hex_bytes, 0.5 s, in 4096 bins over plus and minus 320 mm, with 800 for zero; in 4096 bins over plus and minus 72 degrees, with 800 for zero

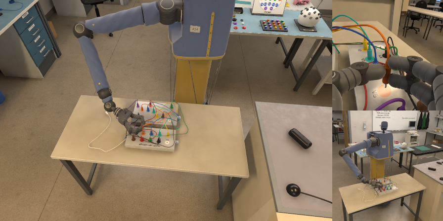R -156 1156 819, 83 27 -50, -51 -2 -86, 3, tips 0 -15 159, 15 10 160, -15 12 161. Base. Camera 1249, 0 77 64, 100 0 0

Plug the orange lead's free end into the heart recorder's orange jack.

7AC7FA83B80280D808FFF8008067FA8007FA7FA8007FA7FA800800800
